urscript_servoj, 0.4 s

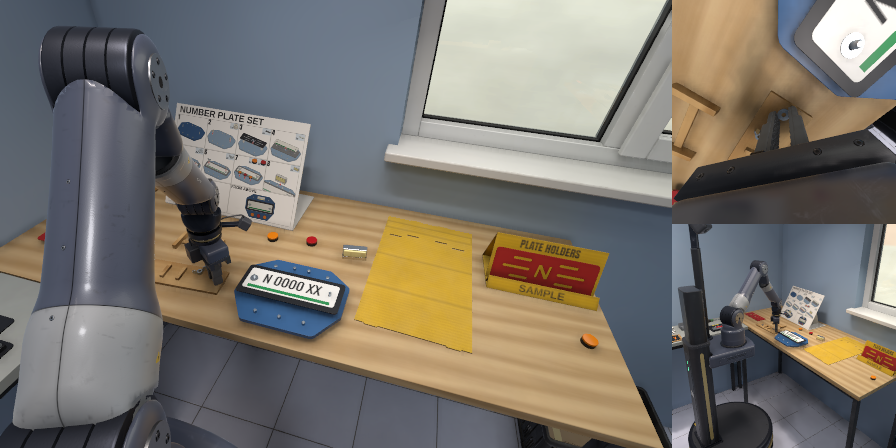R joints -21 53 86 0 41 -123, 501 175 820, 0 0 -100, -58 -82 0, 16. Torso joints 515. Base. Camera 3 -216 1426, 78 17 -60, 25 -97 5
servoj([-0.3750, 0.9185, 1.4946, 0.0019, 0.7220, -2.1522])
rq_move(218)
set_torso([0.515])
set_base([0.000, 0.000, 0.0000])

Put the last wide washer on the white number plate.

servoj([-0.3746, 0.8644, 1.5100, -0.0018, 0.7498, -2.1414])
rq_move(255)
